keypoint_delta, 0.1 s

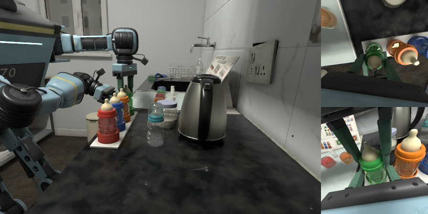R -144 210 809, 93 35 -7, -7 0 -100, 55. L -142 172 809, 1 100 -1, -42 0 -91, 56. Base. Camera 276, 1 27 96, 100 -3 0

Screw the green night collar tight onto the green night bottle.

R500500500499500489500501509 L500500500480500528520500472 B500500500
